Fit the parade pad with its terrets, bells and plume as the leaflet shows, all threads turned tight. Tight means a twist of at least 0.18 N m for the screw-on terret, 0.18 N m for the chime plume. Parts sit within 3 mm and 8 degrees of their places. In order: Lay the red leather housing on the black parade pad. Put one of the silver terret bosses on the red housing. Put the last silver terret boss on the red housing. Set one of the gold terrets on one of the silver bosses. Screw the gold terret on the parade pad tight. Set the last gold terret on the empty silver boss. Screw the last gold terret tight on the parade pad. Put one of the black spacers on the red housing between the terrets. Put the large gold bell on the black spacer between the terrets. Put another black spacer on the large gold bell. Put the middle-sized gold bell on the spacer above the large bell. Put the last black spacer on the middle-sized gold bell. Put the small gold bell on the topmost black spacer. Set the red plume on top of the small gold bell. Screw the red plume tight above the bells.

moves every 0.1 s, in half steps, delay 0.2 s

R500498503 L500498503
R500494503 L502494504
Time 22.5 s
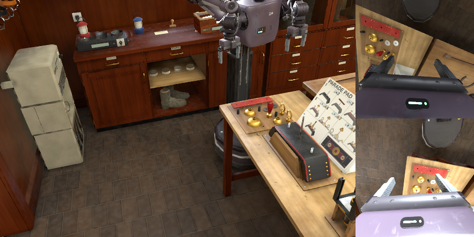C535 R559696674500600500588500548110e514614734 L653687681500600500588500548110e675597760

R502482504e501484496 L502484504e498486496
R502466504e501466496 L502468504e500468494
R500454503e501456496 L500454503e498458496
R500448503e503454500 L500446503e497458500
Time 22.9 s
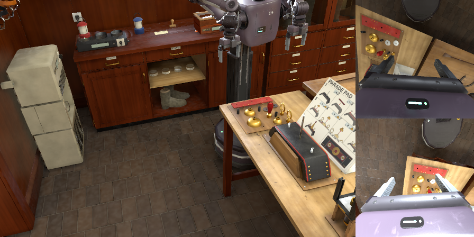C535 R559693674500600500588500548110e514613734 L654684681500600500588500548110e675595760

R502450504e503456500 L500450503e497460500
R502456504e501460496 L502458504e498462496
R500460503e500460494 L502460504e498462496
R500460503e501460496 L500460503e498462496
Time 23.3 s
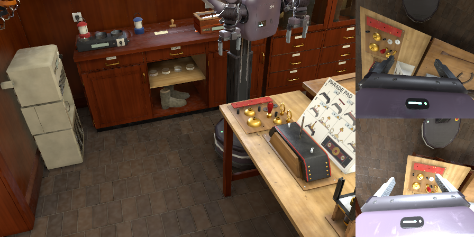C535 R559682674500600500588500548110e514603735 L653674681500600500588500548110e675586761

R502460504e501460496 L500460503e498462496
R502460504e501460496 L500460503e498462496
R502466504e498462493 L502466504e500464494
R500480503e498472490 L502480504e501474490
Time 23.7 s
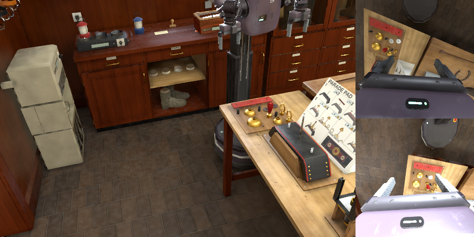C535 R559674674500600500588500548110e514594735 L653665681500600500588500548110e675577761

hold
hold
hold
hold
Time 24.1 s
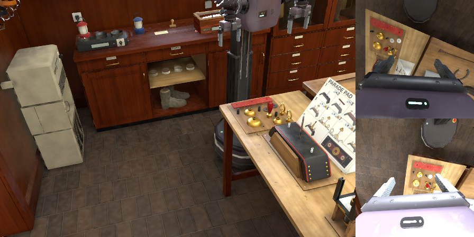C535 R559670674500600500588500548110e514588734 L653662681500600500588500548110e675571760

hold
B500499500
B499496500
B498491501
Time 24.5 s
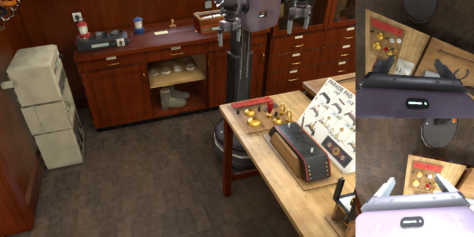C535 R559670674500600500588500548110e514588734 L653661681500600500588500548110e675571760

B497487501
B497482501
B496478501
B494474501
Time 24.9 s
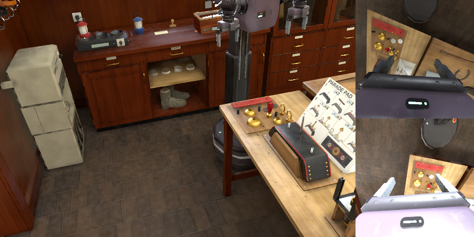C535 R555670672500600500588500548110e511588733 L650661680500600500588500548110e672571759

B493470501
B493466502
B493462502
B492459502
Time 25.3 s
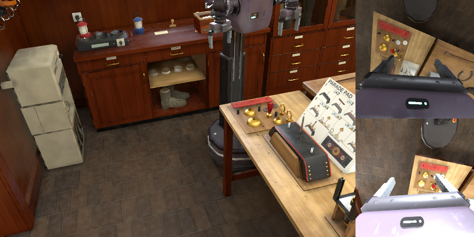C535 R543670668500600500587500549110e500588729 L638661676500600500587500549110e661571756

B492456503
B491454503
R502498504 B490451503
B489449502
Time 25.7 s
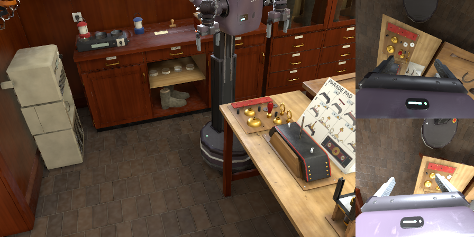C535 R526670662500600500587500549110e483588723 L620661670500600500587500549110e643571751

B489447503
B489445503
B489444503
L501500501 B489443503
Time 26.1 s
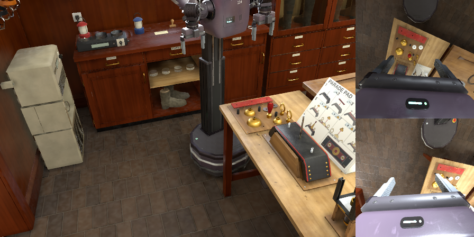C535 R505670655500600500587500550110e461588715 L599661664500600500587500550110e622571744

B489443503
B489443503
B488443503
B488443503
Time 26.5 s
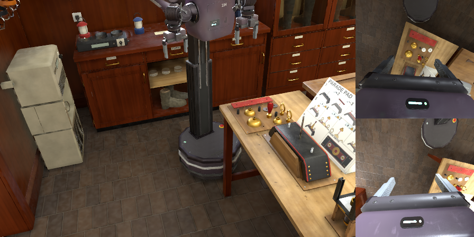C535 R481670645500600500586500551110e437588705 L575662655500600500586500551110e597571736

B489444503
B489445503
B489447503
B490449503
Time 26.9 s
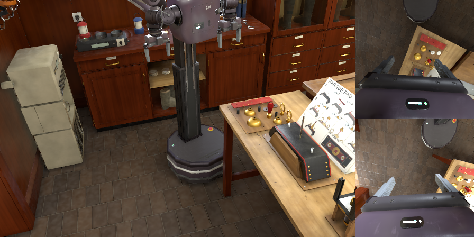C535 R458670637500600500586500552110e413588696 L552661648500600500586500552110e573571728

B491452503
B491454502
B491457502
B492460502
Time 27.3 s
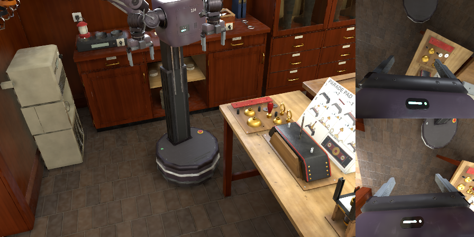C535 R437670628500600500585500553110e392588687 L531661640500600500585500552110e552571721

B493463502
B493467502
B494471502
B495475501
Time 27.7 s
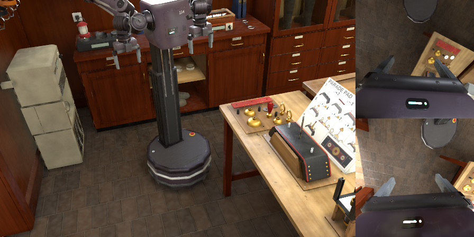C535 R421670622500600500585500553110e375588680 L515661634500600500585500553110e534571715

B496479501
B497483501
B497487501
B498492501
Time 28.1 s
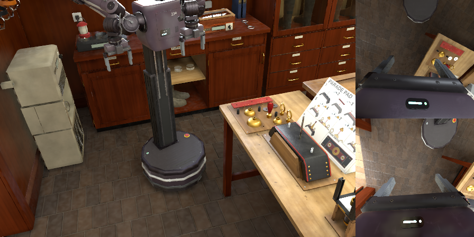C535 R412670618500600500585500553110e364588676 L506661630500600500585500553110e524571711

hold
B502499500
B505497500
B510494501
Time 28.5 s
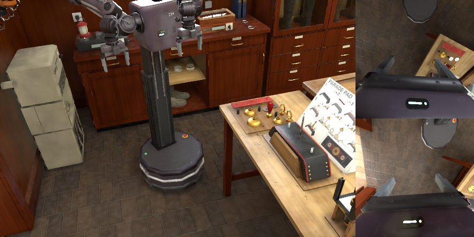C535 R409670617500600500584500554110e361588674 L503661630500600500585500553110e520571710

B515491501
B519489501
B523487501
B528485502
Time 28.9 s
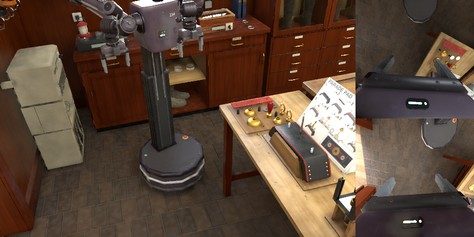C535 R410670611500600500584500554110e361588669 L504661624500600500584500554110e520571705

B532482502
B534481503
B537479503
B541477503
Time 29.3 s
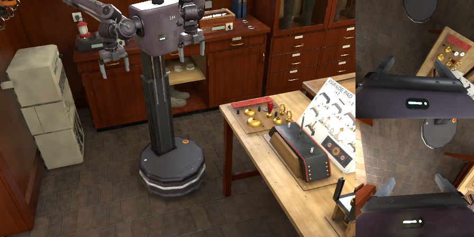C535 R411670596500600500584500554110e362588655 L505661610500600500584500554110e521571692

B545475503
B547474503
B549473503
B551472503
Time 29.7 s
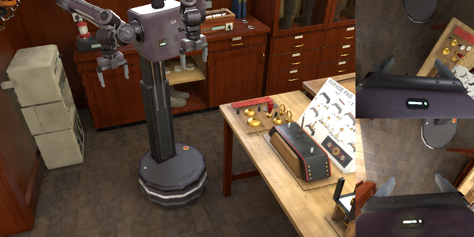C535 R413670574500600500584500555110e364588633 L507661589500600500584500555110e522571672

B552471504
B553470504
B555469504
B556469503
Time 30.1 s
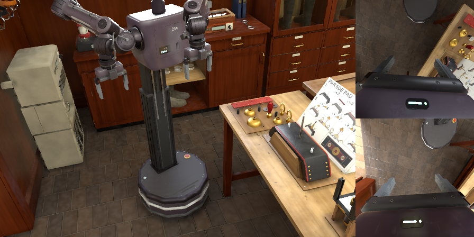C535 R417670547500600500583500556110e366588607 L511662563500600500583500556110e524571647

B556469504
B555469504
B554469504
B553470503
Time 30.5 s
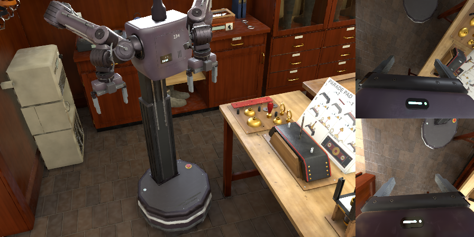C535 R421670518500600500582500557110e369588577 L514662535500600500582500557110e527571619

B552471503
B551472504
B549473504
B546474503
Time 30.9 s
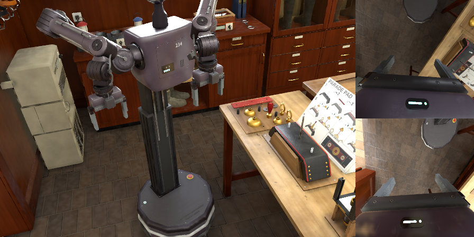C535 R424670491500600500582500558110e372588549 L517661509500600500582500558110e530571593

B544476503
B541478503
B537479502
B534481502
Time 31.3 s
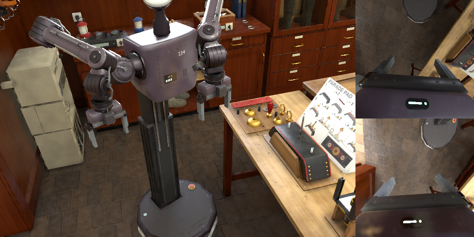C535 R428670467500600500581500559110e376588524 L521662486500600501581500559110e533571570

B531483502
B526485502
B522487502
B518490501
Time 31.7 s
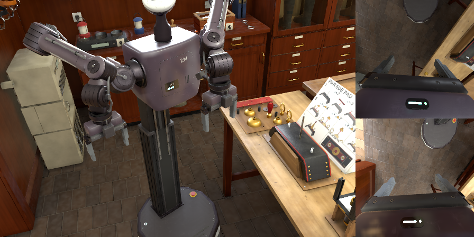C535 R431670450500600500581500559110e378588506 L524661469500600500581500559110e535571553

B514493501
B509495501
B505497500
hold
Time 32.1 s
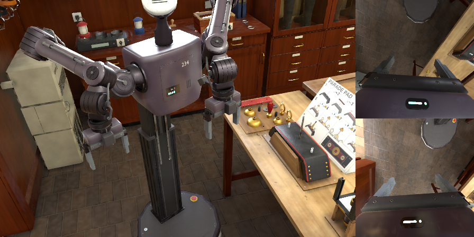C535 R432670442500600500580500559110e380588497 L525662461500600501580500559110e536571544

hold
hold
hold
hold
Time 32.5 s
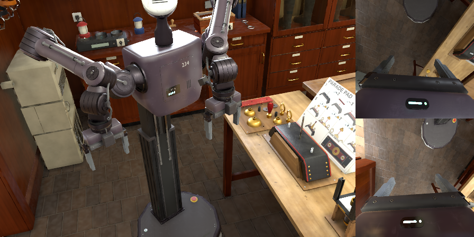C535 R432670441500600500580500559110e380588495 L525661461500600500581500559110e536571542

hold
L499500504
L495500506500498503500
L489502506500496506500
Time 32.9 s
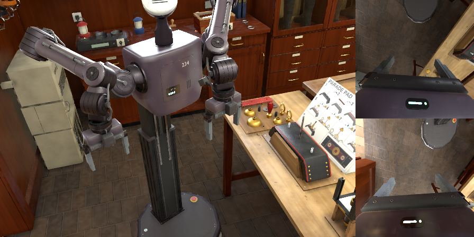C535 R433670441500600500580500559110e380588495 L525662460500600501581500559110e536571542

L486504506502494510500
L483508507501492514500
L479508505501488517500
L473508506502486518500
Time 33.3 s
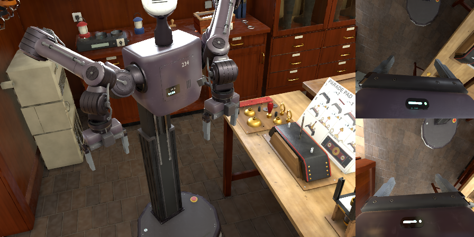C535 R432670441500600500580500559110e380588495 L523662461494600501578504562110e539572541

L469506507504484522500e552524487
L468504509506482524500e560530487
L469500510506478527500
L471498509509474529500
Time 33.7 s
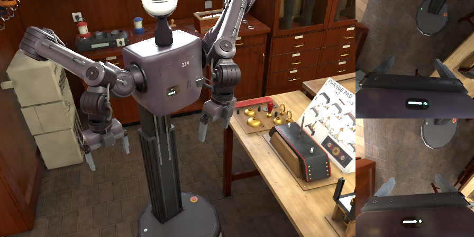C535 R432670441500600500580500559110e380588495 L516664462479598502569513571110e548575540

L474494508512472532500
L478490507512470535500e573556496
L485486505513466536500e578566500
L495482503516462536500e574570507
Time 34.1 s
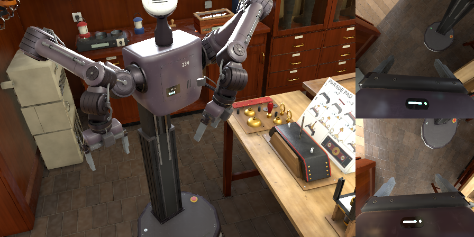C535 R432670441500600500580500559110e380588495 L510664463457590503549521584110e563583539

L504480501519460536500e572576513
L516480501523458537500e568580520
L528482501525456538500e564582531
L543486501528454538500e562588539
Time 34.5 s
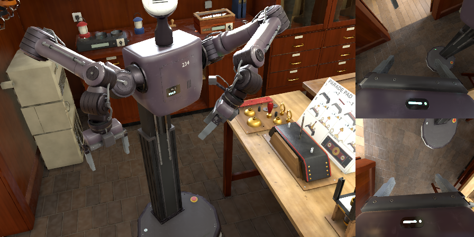C535 R433670441500600500580500559110e380588495 L509660462434575497516518597110e580599542

L558490501530452538500e555594547
L572498503535450536500e547592556
L585506510537448536500e536586567
L597516515539446535500e528584576
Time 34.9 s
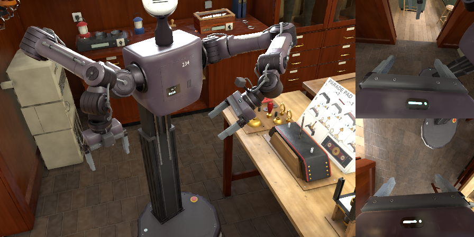C535 R433670441500600500580500559110e380588495 L520658462418555484477494597110e594618551

L606526523542446535500e519572584
L611536532543446533500e509564589
L616546542546444530500e499556594
L618552555548444530500e491544597
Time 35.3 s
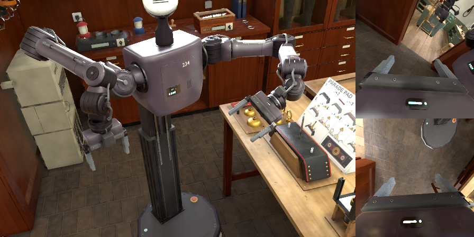C535 R433670441500600500580500559110e380588495 L543662465416540464447456573110e600636568

L617556567550444528500e484526599
L612560579551446524500e478510593
L607560588551446521500e475498588
L600556595551446519500e470486584
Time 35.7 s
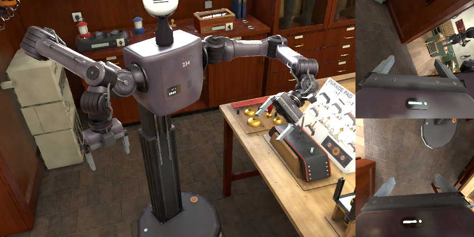C535 R433670441500600500580500559110e380588495 L569674478428540444439424524110e599645591

L592550604550448516500e469470577
L584544607550450513500e468460565
L575534608547452510500e468456557
L565528607547454507500e467448546
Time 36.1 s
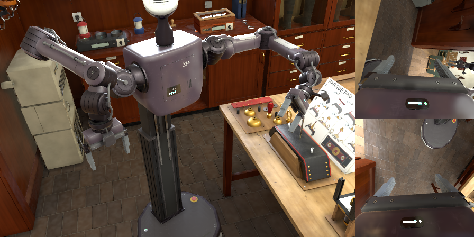C535 R433670441500600500580500559110e380588495 L592687500446555436452418469110e592642611

L557518605547456505500e471440533
L549510598547458502500e474434520
L543500590544462499500e477432511
L534494582541464496500e477432501
